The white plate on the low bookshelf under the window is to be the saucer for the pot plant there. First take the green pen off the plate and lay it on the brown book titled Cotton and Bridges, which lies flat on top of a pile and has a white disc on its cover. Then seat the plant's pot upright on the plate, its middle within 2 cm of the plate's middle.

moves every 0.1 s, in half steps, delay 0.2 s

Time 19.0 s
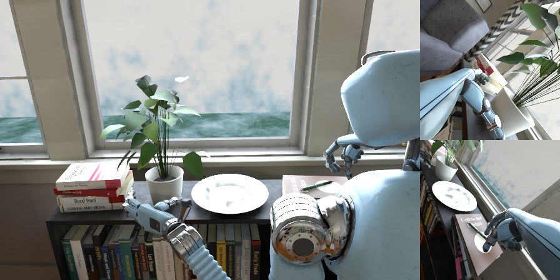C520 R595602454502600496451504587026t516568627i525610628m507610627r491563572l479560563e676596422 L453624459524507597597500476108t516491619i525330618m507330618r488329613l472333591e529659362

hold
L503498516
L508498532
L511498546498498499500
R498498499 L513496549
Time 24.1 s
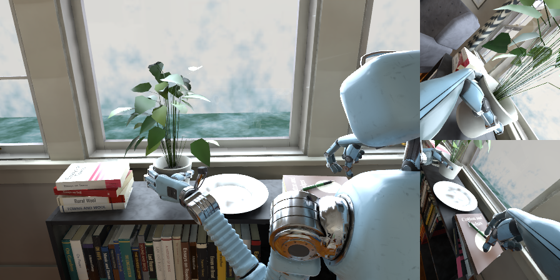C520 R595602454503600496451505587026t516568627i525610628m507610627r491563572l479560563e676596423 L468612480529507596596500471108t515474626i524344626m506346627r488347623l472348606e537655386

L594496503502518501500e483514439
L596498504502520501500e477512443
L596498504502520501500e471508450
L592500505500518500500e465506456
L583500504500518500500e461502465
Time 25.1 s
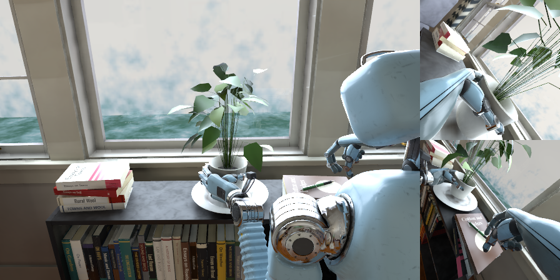C520 R595602454502600496451505587026t516568627i525610628m507610627r491563572l479560563e676596423 L511616482552507585585501447108t515475626i524344626m506346627r488348624l472348606e528659363

L501522496e488500481
L501512498e493500489
Le497500497
hold
hold
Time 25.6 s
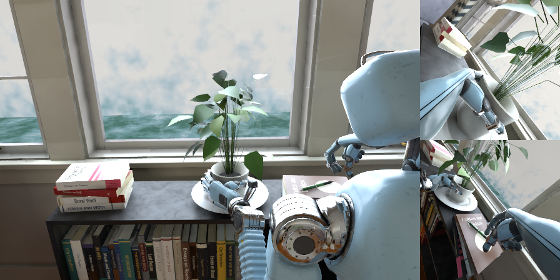C520 R595601454502600496451505587026t516568627i525610628m507610627r491563572l479560563e676595423 L512620482553506585585501447108t517475626i524344626m506346627r488348624l472348606e525658360

L500496500500500500500
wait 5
Lt500479503i500518505
hold
L501498498t500486502i500513503m500509501r500503501
Lt500496501i500504502m500503501r500501500
Lt500501500i500499500m500499500r500499500l500499499
L500498500t501502500i500497499m500497499r500497499l500498498
Lt500506499i500496498m500495498r500495498l500495496
Lt501515491i501485491m501489494r501483490l500487487
Li501486490m501485490r501486491
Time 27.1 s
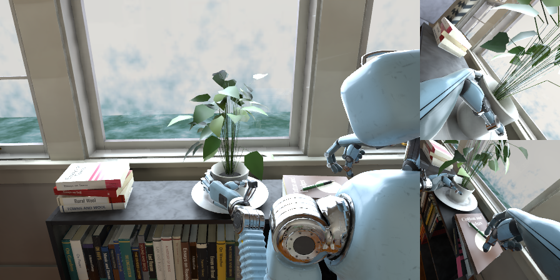C520 R595601454502600496451505587026t516568627i525610628m507610627r491563572l479560563e676596422 L512620482553506585585501447108t516478626i524341625m506343626r488346623l473349607e525658360

Lt501510492i500492495m501490493r501489492
Li500500499m500496497r500496497l499495494
Lt500503497i500502502l499495495
L497500497
L491502484l499495494e476496483
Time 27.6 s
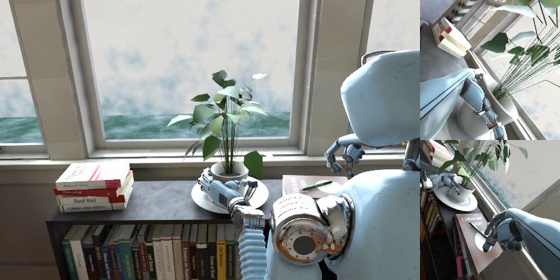C520 R595601454502600496451505587026t516568627i525610628m507610627r491563572l479560563e676596422 L512620482553506585585501447108t517490619i525329617m507329618r489329613l473339597e525658360

L483502471e455492465
R500498500 L476500460t499503498e449486452
L473498450t499502499
L472498446
L471498443
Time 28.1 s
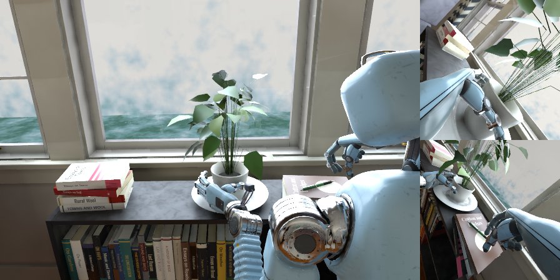C520 R595601454502600496451505587026t516568627i525610628m507610627r491563572l479560563e676595422 L507621475553506585585501447108t517490619i525329618m507330618r489329613l473335594e516656349

L472498439
L475498438
L482498454
L489498471500500500500
L495500485
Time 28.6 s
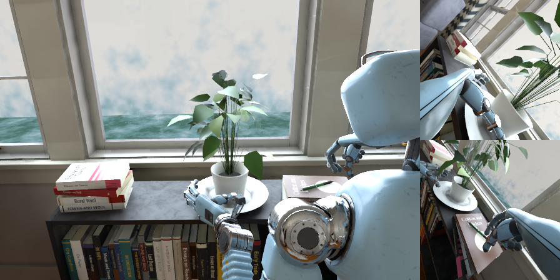C520 R595601454502600496451505587026t516568627i525610628m507610627r491563572l479560563e676596422 L500620459553506585585501447108t516491619i525329618m507330618r489329613l473335594e512650332

hold
hold
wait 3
L498500499
hold
L500500500
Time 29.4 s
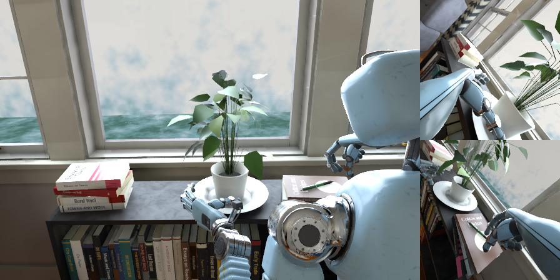C520 R595601454502600496451505587026t516568627i525610628m507610627r491563572l479560563e676595422 L499620456553506585585500447108t516491619i525329618m507330618r489329613l473335594e512649329

hold
hold
hold
hold
hold
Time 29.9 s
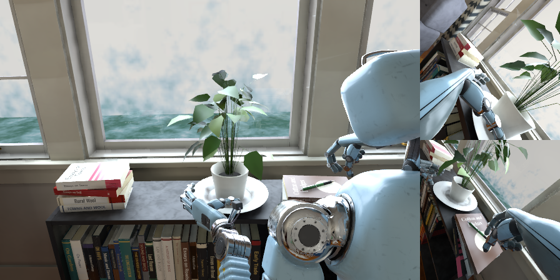C520 R595601454502600496451505587026t516568627i525610628m507610627r491563572l479560563e676595422 L499620456553506585585500447108t516491619i525329618m507330618r489329613l473335594e512649329

hold
hold
hold
hold
hold
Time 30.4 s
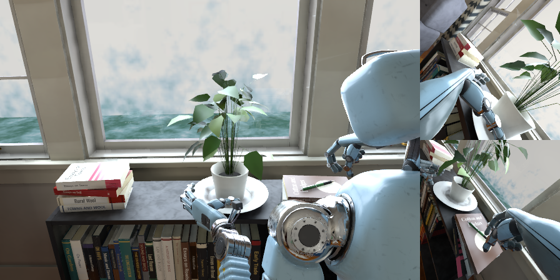C520 R595601454502600496451505587026t516568627i525610628m507610627r491563572l479560563e676595422 L499620456553506585585500447108t516491619i525329618m507330618r489329613l473335594e512649329

done
